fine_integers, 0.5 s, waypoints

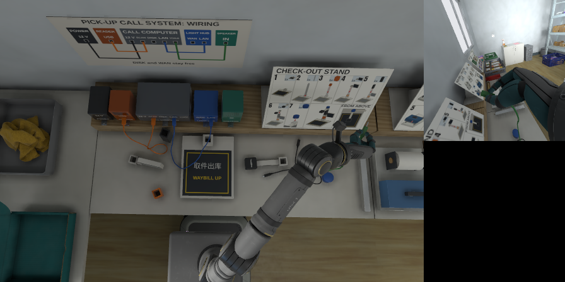R 476 -391 518, 72 -40 -56, -49 -87 0, 0, tips 13 31 104, 16 48 105, 5 38 53. Base. Camera 272 22 1314, 22 0 -98, 1 -100 0
47632,-39111,51759,24983,-6563,13311,0,1316,3130,10390,1552,4811,10528,531,3798,5252,0,0,0

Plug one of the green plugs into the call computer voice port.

47751,-39251,52799,24744,-6689,13411,0,1516,3730,10289,1452,4111,10328,523,3785,5287,0,-4,0
